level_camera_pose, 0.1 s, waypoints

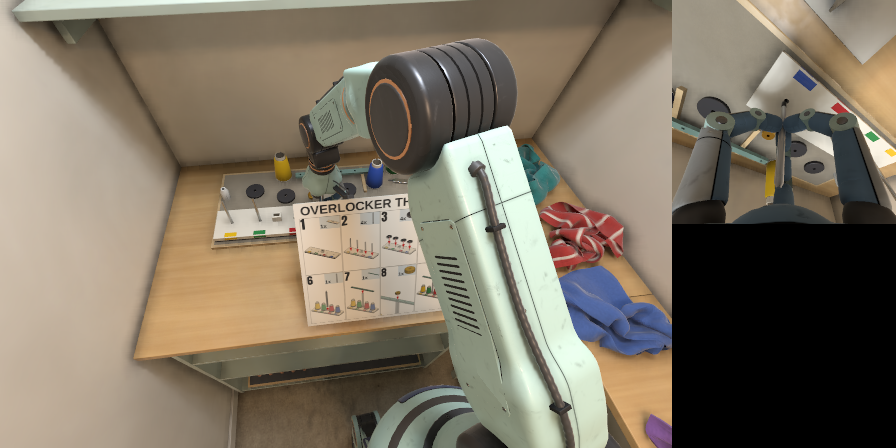R -37 625 517, -4 100 8, -97 -2 -23, 3, tips 0 -11 132, 7 4 132, -8 4 132. Base. Camera 707, 0 81 58, 100 0 0
R491656379496600508403498477003t500500500i500500500m500500500 B500500500

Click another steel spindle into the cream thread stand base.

R491656379496600508403498477000t500504498i494497496m504497498
